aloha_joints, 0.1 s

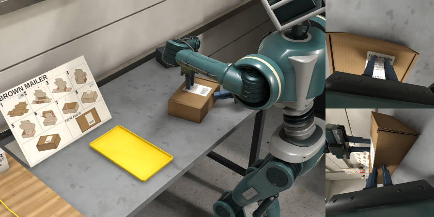R joints -6 42 -49 125 -38 -20 133, 360 -50 64, 75 62 -23, 3 -38 -92, 14. L joints 94 6 -113 77 99 -69 83, 483 -11 92, 1 0 -100, 24 -97 0, 26. Torso joints 411. Base. Camera -483 1277 1120, 54 -61 -59, -76 -65 -1
[1.648, 0.108, -1.967, 1.351, 1.730, -1.207, 1.442, 0.24, -0.113, 0.738, -0.849, 2.177, -0.658, -0.352, 2.323, 0.13, 0.411, 0.000, 0.000, 0.000]

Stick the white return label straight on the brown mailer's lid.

[1.650, 0.118, -1.971, 1.450, 1.707, -1.190, 1.532, 0.24, -0.099, 0.739, -0.855, 2.170, -0.645, -0.351, 2.321, 0.13, 0.411, 0.000, 0.000, 0.000]
